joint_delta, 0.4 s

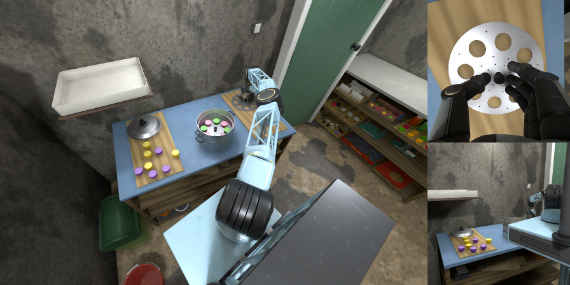R joints 62 89 60 34 -67 64 88, 725 -741 43, 14 -15 -98, -50 -87 6, 32, tips 0 -29 176, 30 26 178, 0 26 178, -30 27 178. Torso joints 552. Camera -1 157 925, 48 -37 -80, -61 -79 0

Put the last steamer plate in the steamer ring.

R496503499493500498498499t500501500i500499500m500499500r500498499
